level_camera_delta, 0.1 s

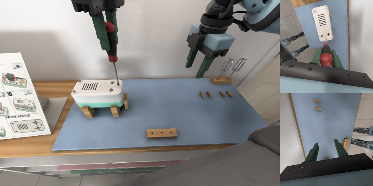R 185 219 307, 0 100 -1, 26 -1 -97, 52. L -80 122 292, -1 100 1, 39 0 92, 31. Base. Head -15 48. Camera 427, 0 74 67, 100 0 0

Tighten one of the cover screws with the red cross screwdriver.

R500500500500500500500 L500502500499545500487
